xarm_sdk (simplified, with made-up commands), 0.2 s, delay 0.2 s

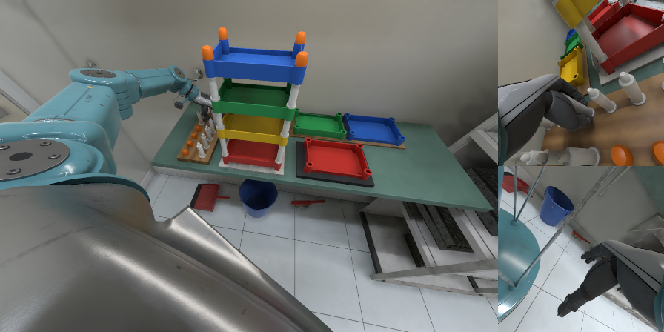R 129 -223 486, 4 -4 -100, 92 38 2, 96, tips 15 -12 123, 21 106 124, 4 106 125. L 518 543 865, 4 -3 -100, -76 64 -5, 19, tips 16 -29 124, 21 -63 125, 4 -63 125. Base. Head 38 53. Camera 130 46 1343, 47 37 -80, 62 -79 0
right.set_servo_cartesian([128.9, -223.0, 486.1, 178.7, 3.0, 112.4])
right.set_gripper_position(850)
right.move_thumb(15.0, -12.0, 123.1)
right.move_index(21.2, 105.7, 124.2)
right.move_middle(4.0, 106.3, 125.3)
left.set_servo_cartesian([517.8, 543.2, 865.2, -177.1, 0.1, -130.1])
left.set_gripper_position(169)
left.move_thumb(15.5, -29.1, 124.1)
left.move_index(21.0, -63.2, 125.2)
left.move_middle(4.3, -63.0, 124.9)
base.move(0.0, 0.0, 0.0)
head.move(38.2, 53.2)

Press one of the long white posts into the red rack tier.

right.set_servo_cartesian([129.0, -222.9, 485.9, 178.7, 3.0, 112.4])
right.move_index(21.2, 105.6, 124.3)
left.set_servo_cartesian([517.5, 543.2, 863.3, -177.1, 0.2, -130.1])
left.set_gripper_position(72)
left.move_thumb(15.6, -33.9, 124.1)
left.move_index(21.0, -56.0, 125.3)
left.move_middle(4.3, -56.6, 124.9)
